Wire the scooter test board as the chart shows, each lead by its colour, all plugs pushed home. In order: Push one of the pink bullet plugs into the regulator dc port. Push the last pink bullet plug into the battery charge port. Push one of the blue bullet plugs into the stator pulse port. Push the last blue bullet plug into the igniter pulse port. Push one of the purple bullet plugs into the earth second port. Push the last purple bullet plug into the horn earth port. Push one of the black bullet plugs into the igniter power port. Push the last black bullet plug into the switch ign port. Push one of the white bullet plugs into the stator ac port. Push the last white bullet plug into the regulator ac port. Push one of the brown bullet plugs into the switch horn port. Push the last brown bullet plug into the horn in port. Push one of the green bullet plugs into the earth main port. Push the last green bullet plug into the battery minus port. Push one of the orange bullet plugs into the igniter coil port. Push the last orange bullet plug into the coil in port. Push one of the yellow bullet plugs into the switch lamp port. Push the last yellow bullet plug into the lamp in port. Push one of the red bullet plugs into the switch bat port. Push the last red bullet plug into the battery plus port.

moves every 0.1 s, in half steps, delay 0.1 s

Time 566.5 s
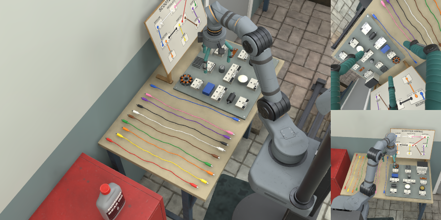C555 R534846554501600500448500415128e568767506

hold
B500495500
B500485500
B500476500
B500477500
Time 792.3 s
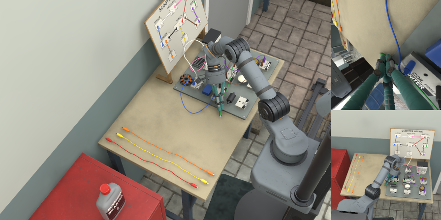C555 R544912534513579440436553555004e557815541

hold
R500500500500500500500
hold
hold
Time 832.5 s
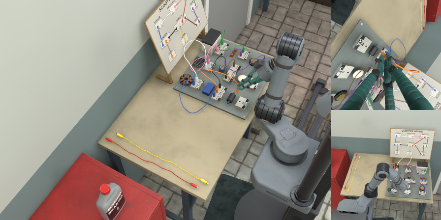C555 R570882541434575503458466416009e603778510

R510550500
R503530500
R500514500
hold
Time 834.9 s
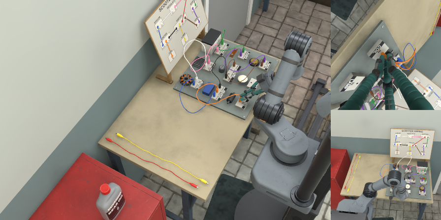C555 R573902541432573506461471413008e613791523

R500500500e488498493
Re491502492
hold
R500500500500500500500
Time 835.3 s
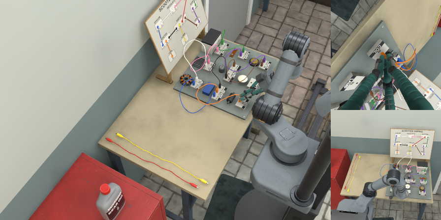C555 R573902541434575505461471412008e611790522

R500502500500500500511
hold
hold
hold
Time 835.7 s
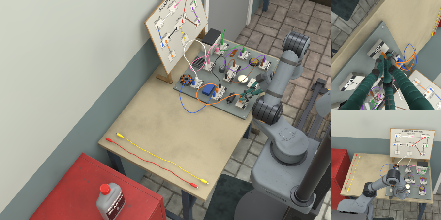C555 R573902541434575505461472412012e611790522

hold
hold
R510488500
R520472498
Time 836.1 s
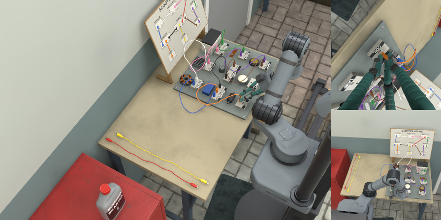C555 R573902541434575505461472412019e611790522

R525442492
R521412484497500497505
R501392470492500491500
R475388457485502483500
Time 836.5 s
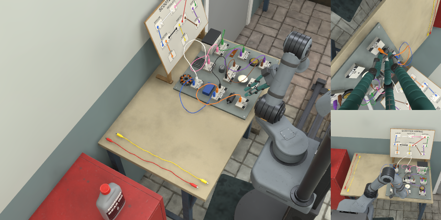C555 R578886539436577505460472413023e609782513

R454412440480504477500
R439440425477504471500
R433464418475506467500
R432478415475508464500e422496406
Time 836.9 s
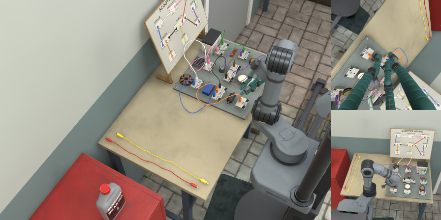C555 R570870527450587497451469418024e587772486

R432488415476508463500
R432494415479508462500
R434498416482508462500
R435498415482510462500
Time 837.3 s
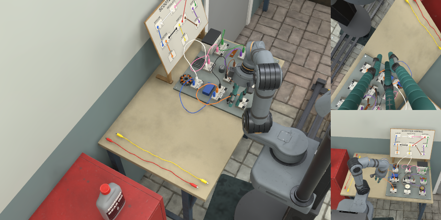C555 R554867507480596483436474428024e573771467

R432504415483510461500
R434510416484510459500
R436518417487510459500
R436526420489510460500
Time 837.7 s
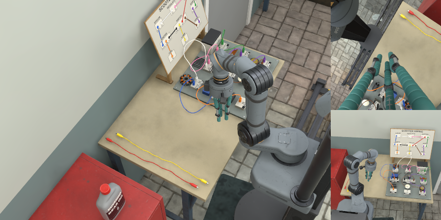C555 R539868489509596472425488435024e564772464

R436534420490510461500
R437540421491510460500
R441546427493510458500
R442554428494508459500
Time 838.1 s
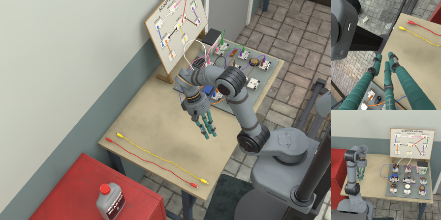C555 R525876471537586465420510440024e542779468

R444562429494508462500
R442570428495508465500
R444578426497506472500
R449582426499504479500
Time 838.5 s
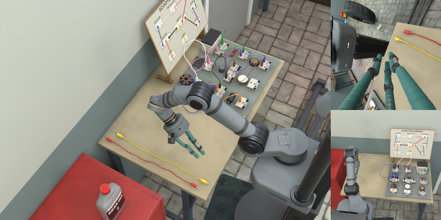C555 R513890456560569460425533443024e515799469

R465574438499504489500
R483560458
R496542479
R502526494
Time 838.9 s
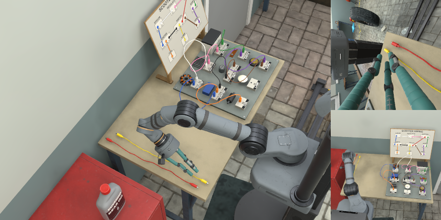C555 R507905443566563460428540443024e501818462

R501512498
hold
hold
R500500503500500500500
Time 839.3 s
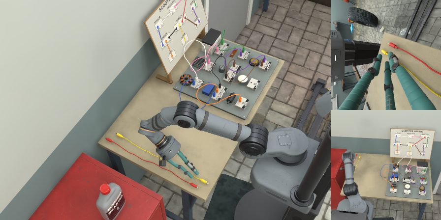C555 R507907443565564459426538444024e501819462

hold
R500500500
R501500498
R512504492
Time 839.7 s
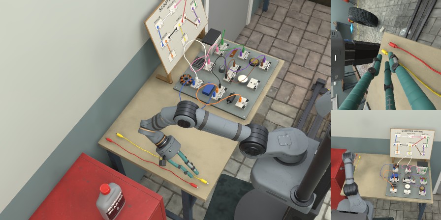C555 R507907443565564459426538444024e501819462

R523510488
R528516484
R527520483500502500500
R520520488
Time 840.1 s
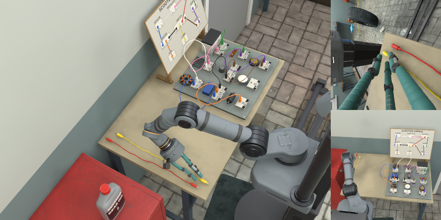C555 R512910440565564459426538444024e502818461

R509514495
R504508498
R501508498500500500497
R500508500
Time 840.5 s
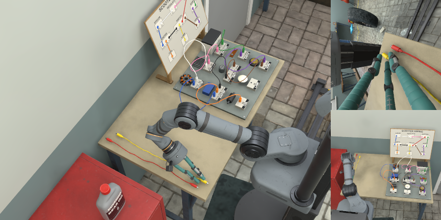C555 R514912439564564458426538445024e502819460

R500508500
hold
R498508499499500502490
R498508499499500502490
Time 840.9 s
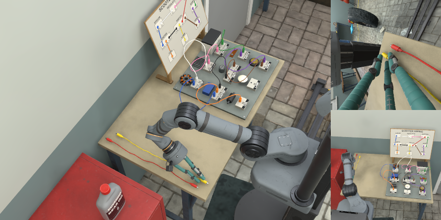C555 R514913439565564458426539445020e502819460

R498506496499500502491
hold
hold
R501502498500500500497
